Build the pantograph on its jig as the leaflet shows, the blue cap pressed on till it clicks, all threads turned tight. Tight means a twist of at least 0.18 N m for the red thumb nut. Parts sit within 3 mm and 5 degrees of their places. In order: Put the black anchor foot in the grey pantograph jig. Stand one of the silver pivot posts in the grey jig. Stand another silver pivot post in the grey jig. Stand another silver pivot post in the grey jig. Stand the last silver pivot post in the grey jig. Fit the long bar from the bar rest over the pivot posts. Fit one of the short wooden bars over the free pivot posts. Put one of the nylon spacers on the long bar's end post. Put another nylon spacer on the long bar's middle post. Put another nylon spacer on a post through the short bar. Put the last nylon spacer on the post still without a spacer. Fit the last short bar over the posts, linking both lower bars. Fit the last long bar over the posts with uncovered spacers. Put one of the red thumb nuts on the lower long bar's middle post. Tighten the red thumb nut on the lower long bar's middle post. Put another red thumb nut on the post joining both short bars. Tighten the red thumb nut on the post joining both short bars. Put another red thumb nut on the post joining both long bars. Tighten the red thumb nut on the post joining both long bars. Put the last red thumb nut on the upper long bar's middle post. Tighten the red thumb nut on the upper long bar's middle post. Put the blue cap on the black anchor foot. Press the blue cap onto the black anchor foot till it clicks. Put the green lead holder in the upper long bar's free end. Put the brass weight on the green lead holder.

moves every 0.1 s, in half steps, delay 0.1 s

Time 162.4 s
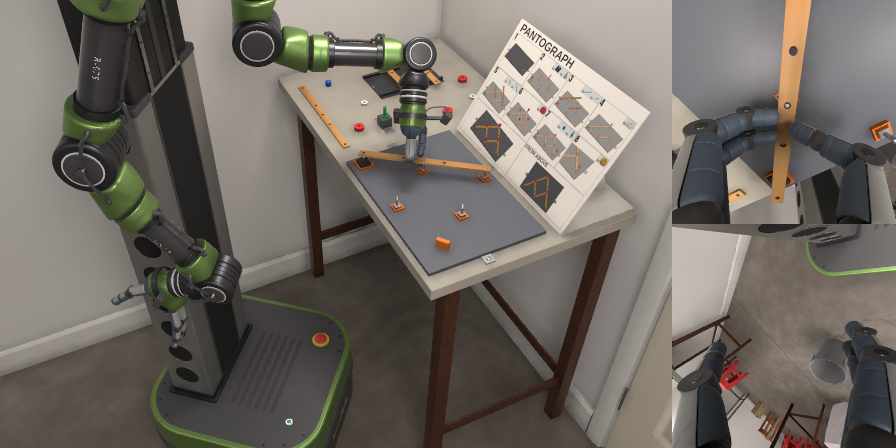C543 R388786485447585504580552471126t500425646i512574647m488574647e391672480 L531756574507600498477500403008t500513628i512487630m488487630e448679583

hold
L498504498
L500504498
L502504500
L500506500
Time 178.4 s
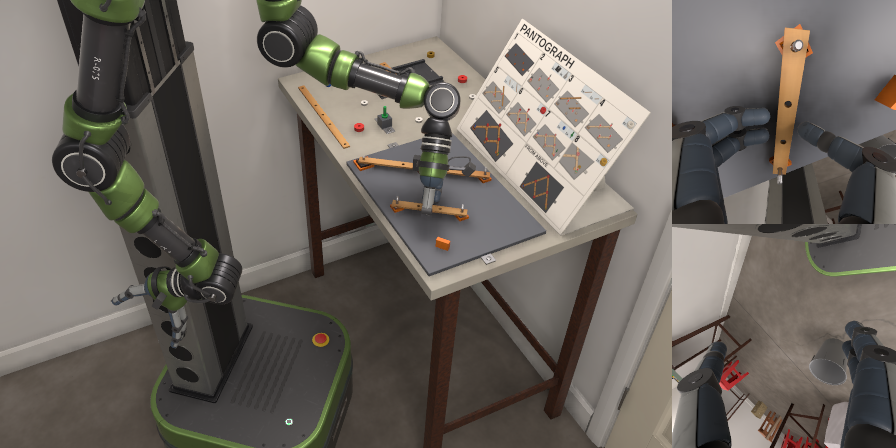C543 R388786485447584504580552471126t500425646i512574647m488574647e391672480 L536760538498600499478499403027t500523629i512478630m488478631e463679583

L498464500
L496450510500498500500t500499500i500501500m500501500
L491434524500494500500t500496498i500503499m500503499
L481438557500488500500t500499500i500501500m500501500
L468458594500480498500t500497499i500502499m500502499
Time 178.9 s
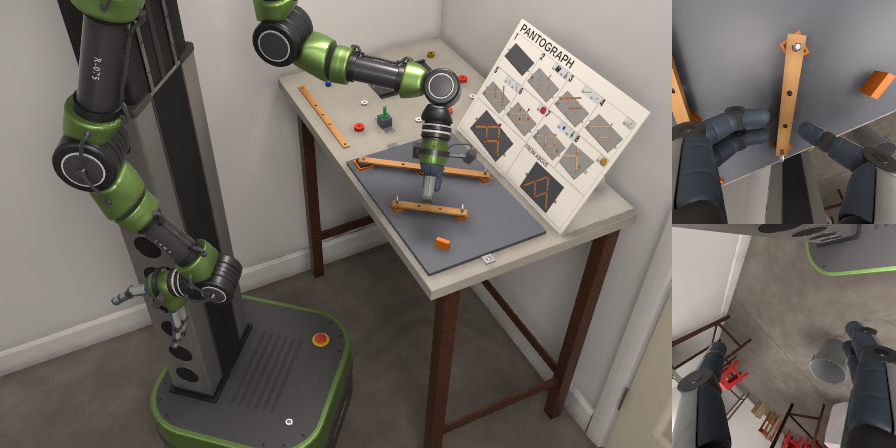C543 R388786485447584504580552471126t500425646i512574647m488574647e391672480 L535749540498600499480499402024t500521629i512479630m488479630e458680585

L458482622500474498500t500501501i500500501m500500501
L452494636500470498500
L452498638500468500500
L452500638502468500500
L452500638502470500500
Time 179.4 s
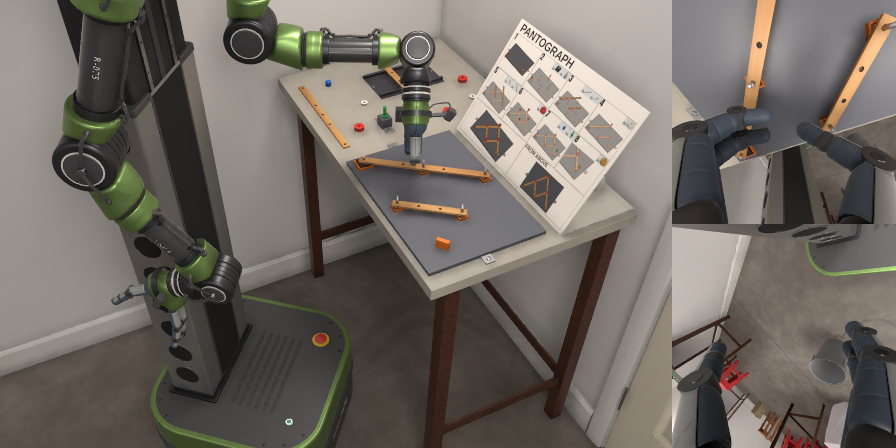C543 R388786486447585504580552471126t500425646i512574647m488574647e391672480 L527745568499600498501498400024t500521629i512479631m488480631e440678583

L452502638502470500500
L452502638502470500500
L452502640502468500500
L452500640502468500500
L452500640500470500500
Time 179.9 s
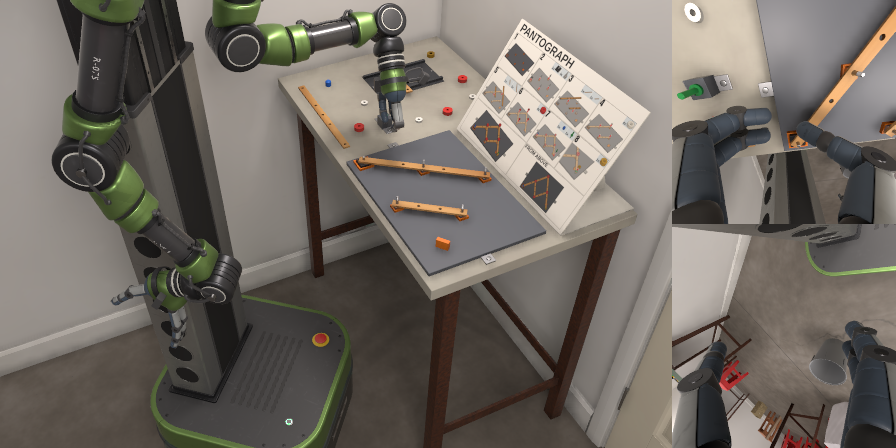C543 R388786485447585504580552471126t500425646i512574647m488574647e391672480 L516745599501600497524497403024t500521629i512479631m488480631e440677572

L454500640500470500500
L455502642502470502500
L454504640502470502500
L454506640500470502500
L460518622500474500500
